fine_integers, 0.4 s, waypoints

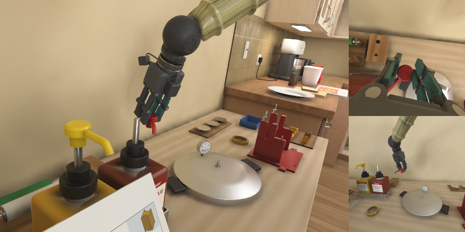R 827 -16 205, 40 -8 -91, -20 -98 0, 36. Camera 420 479 418, 52 -79 -32, -81 -57 11
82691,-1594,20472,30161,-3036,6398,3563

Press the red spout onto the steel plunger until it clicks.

76555,5985,27390,31009,3638,6536,0
